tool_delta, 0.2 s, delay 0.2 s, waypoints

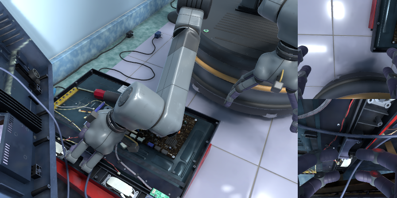R -174 557 386, -60 79 13, -25 -3 -97, 29, tips 23 -24 156, 22 24 156, -22 24 156, -22 -24 156. L 319 463 455, 0 100 0, -86 0 51, 151, tips 22 88 176, 22 -88 176, -22 -88 176, -22 88 176. Camera 666, 1 69 73, 100 -2 0

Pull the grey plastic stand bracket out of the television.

R501502520499500500501t500500500i500501500m500500500r500500500 L500500499
